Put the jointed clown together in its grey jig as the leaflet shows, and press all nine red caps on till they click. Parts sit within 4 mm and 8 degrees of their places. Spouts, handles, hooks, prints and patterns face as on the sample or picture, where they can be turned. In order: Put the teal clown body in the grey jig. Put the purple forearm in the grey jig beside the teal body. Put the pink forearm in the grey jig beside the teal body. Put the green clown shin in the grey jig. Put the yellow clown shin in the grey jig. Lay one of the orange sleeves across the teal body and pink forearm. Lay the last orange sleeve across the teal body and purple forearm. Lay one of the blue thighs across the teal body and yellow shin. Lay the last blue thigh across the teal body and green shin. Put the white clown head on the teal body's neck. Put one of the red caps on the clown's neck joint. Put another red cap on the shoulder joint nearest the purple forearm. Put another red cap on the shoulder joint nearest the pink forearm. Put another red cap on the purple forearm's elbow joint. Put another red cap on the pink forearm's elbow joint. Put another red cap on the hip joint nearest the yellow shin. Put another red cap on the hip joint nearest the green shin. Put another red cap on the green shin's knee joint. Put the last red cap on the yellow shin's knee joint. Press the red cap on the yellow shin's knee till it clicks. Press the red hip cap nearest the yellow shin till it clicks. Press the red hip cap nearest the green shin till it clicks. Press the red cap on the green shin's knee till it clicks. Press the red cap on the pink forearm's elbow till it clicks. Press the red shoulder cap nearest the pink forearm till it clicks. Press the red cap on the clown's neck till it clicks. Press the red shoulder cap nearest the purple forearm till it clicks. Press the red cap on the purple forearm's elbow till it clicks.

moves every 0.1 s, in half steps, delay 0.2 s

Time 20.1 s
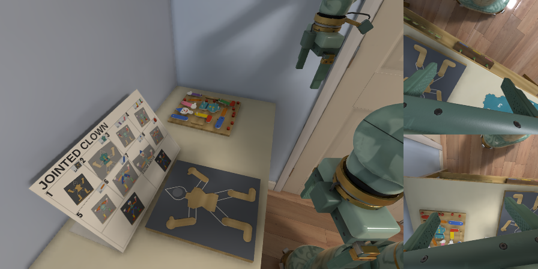C543 R576571385500600499500499400110e636480407 L552592286500600499500499400110e566522217

hold
R500498500 L501500497
R497498502500502500500 L500498496
R488496502500508500500 L502498487
R478492506500514500500 L502500476
R464488509500522500500 L500500461
R452484513500530500500 L499500450
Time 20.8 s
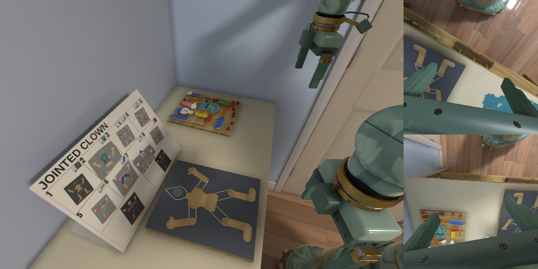C543 R575571386500600499497499400110e635480407 L552592285500600499500499400110e566522215

R446482515500534500500 L499500443
R443480517501534502500 L500500440
R443480517501536502500 L500498440
R443482517501536502500 L502498439
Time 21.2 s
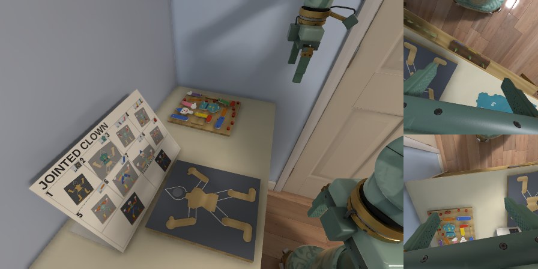C543 R565568389500600499477499403110e628480406 L552592275500600500500500400110e567521206

R444482516500534500500 L500500440
R445482517500534500500 L501500442
R451484514501530502500 L501500449
R460486511501524502500 L499498459
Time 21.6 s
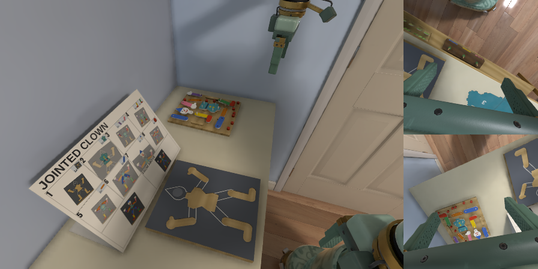C543 R553564392500600500452500412110e619480402 L552592262500600500500500400110e571520194

R474490508501516502500 L500498472
R487494505500508500500 L503500485
hold
hold
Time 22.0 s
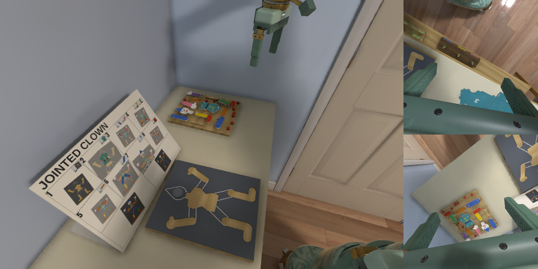C543 R544561395500600500437500423110e612480399 L552592253500600500500500400110e574519186

L500498500
hold
hold
L502498499
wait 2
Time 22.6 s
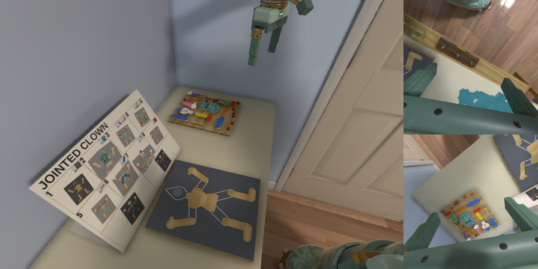C543 R544561395500600500436500423110e611480399 L552592252500600499500499400110e574519186

hold
B501497504
B503490514
R501500502 B506481528
B510471542
B513463553
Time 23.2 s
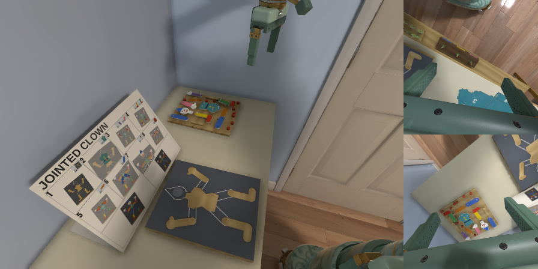C543 R542560395500600500437500422110e609480400 L552592251500600500502500400110e576519186

B515457563
R500500500500502500500 B517453570
B519450574
B519449575
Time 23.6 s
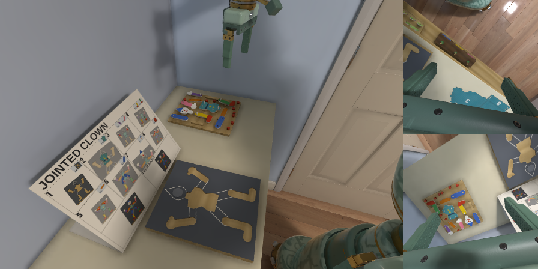C543 R521561392500600500450500413110e586480406 L552592251500600500517500401110e585519190

B518450574
B517453568
B515458561
B512465552
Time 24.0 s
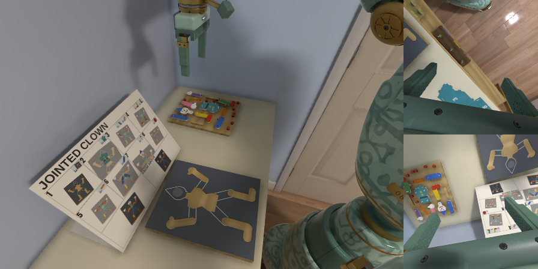C543 R491561380500600500469500405110e552480409 L553592251500600500538499408110e599519198

B509473540
B506482527
B503491513
hold
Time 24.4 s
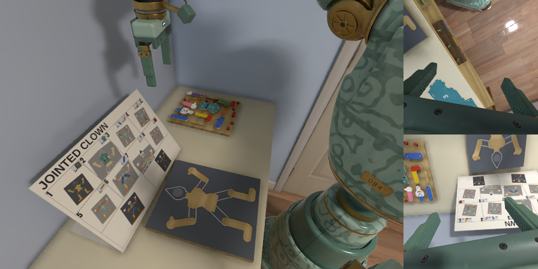C543 R471561369500600500485500401110e527480406 L553592250500600500552499415110e607519205

hold
R502498500
hold
hold
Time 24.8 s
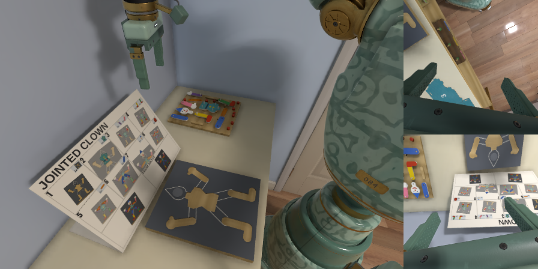C543 R469561366500600500487500401110e524480406 L553592250500600500554500416110e608519207

hold
hold
hold
R502502496498500500500
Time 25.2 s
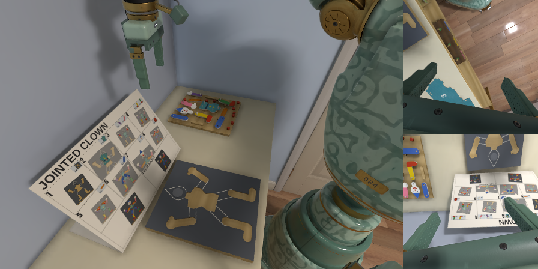C543 R469561367500600500487500401110e524480406 L553592250500600500554499416110e608519206

R505506488492502498500
R507510478486504497500e498508506
R509514470482506497500e496510508
R512516461476508495500e495514512
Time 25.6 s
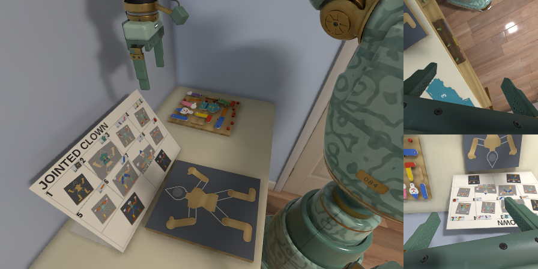C543 R469561365501600498486498401110e524480406 L553592250500600500554500416110e608519207

R512518451468510492500e493522516
R513516443462514492500e493526520
R513512435458518492500e495528522
R512508430454524490500e495532524
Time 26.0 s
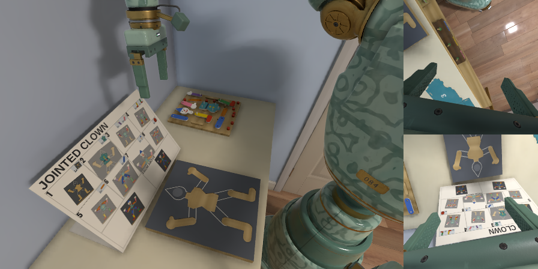C543 R471565357504598481480482404110e523483408 L553592250500600500554500416110e608519207

R508502430451530487500e495538528
R500494430449536485500e496542532
R491486435447542483500e498546534
R481480443445550479500e500550536
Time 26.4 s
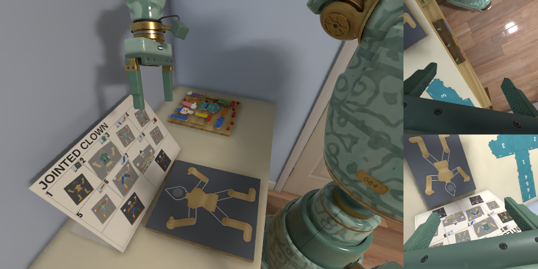C543 R474567342505586450462455419110e521490413 L553592250500600500554500416110e608519206

R470478458445556475500e504548536
R459480476447564473500e508552538
R450486495452570468500e512556541
R443496519454576462500e516562543
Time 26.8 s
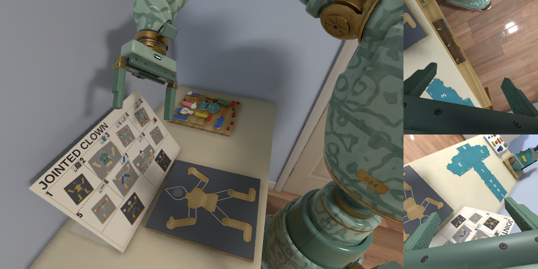C543 R470564330493561421432439459110e521499419 L553592250500600500554500416110e608519207

R440512541458578456500e520556541
R447532563464580450500
R458554582471582444500
R473572595475582441500e532558540
